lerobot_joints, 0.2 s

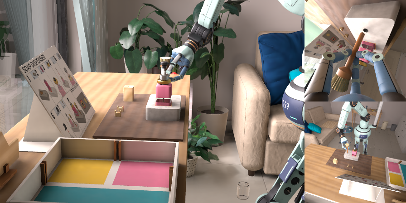R joints 49 44 107 83 56 118, 460 -270 139, 67 40 -63, -53 85 -4, 8, tips 0 -18 146, 8 6 144, -6 6 145. Torso joints 288. Base. Camera 874 1455 537, -19 -94 -27, -98 20 1
{"j1.pos": 49.1, "j2.pos": 43.9, "j3.pos": 106.8, "j4.pos": 83.1, "j5.pos": 55.8, "j6.pos": 118.4, "grip.pos": 6, "thumb_x.pos": 0.0, "thumb_y.pos": -17.9, "thumb_z.pos": 146.4, "index_x.pos": 7.8, "index_y.pos": 6.1, "index_z.pos": 143.7, "middle_x.pos": -6.4, "middle_y.pos": 5.8, "middle_z.pos": 144.8, "t1.pos": 288.5, "forward.pos": 0.0, "left.pos": 0.0, "turn_left.pos": 0.0}

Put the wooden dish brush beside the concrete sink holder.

{"j1.pos": 49.1, "j2.pos": 44.7, "j3.pos": 106.6, "j4.pos": 83.4, "j5.pos": 56.1, "j6.pos": 118.0, "grip.pos": 0, "thumb_x.pos": -1.0, "thumb_y.pos": -1.8, "thumb_z.pos": 138.4, "index_x.pos": 9.6, "index_y.pos": -4.1, "index_z.pos": 141.7, "middle_x.pos": -3.1, "middle_y.pos": -5.5, "middle_z.pos": 139.7, "t1.pos": 288.5, "forward.pos": -0.1, "left.pos": 0.1, "turn_left.pos": 0.0}
